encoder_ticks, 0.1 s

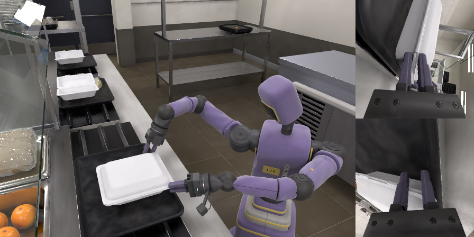R joints 69 124 -46 103 99 -74 -49, 268 -493 65, 38 -28 -88, -53 72 -45, 18. L joints 104 -19 -88 60 -120 15 -60, 416 -323 72, 30 -93 -20, 6 -19 98, 9. Torso joints 156. Camera 1014 -62 680, -82 -33 -47, -38 93 0
2836,3454,1522,3223,3175,1211,1488,18,3228,1828,1044,2732,687,2215,1361,9,156

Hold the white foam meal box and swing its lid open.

2834,3451,1525,3220,3175,1209,1488,15,3232,1828,1042,2733,694,2221,1361,8,156
